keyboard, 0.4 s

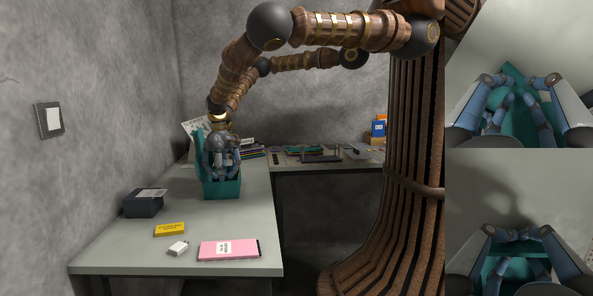R -6 399 1259, -1 100 2, 62 2 -79, 10, tips 0 -13 172, 10 -3 171, -4 17 170, -16 5 169. L -25 332 1042, 1 100 1, -12 1 -99, 36, tips 0 28 179, 27 0 179, 0 -28 179, -28 0 179. Base. Camera 1236, -2 21 98, 100 8 0

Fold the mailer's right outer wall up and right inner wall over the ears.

R> f3 x10 thumb 0 -7 4 index 11 -1 8 middle -4 7 4 ring -7 3 5
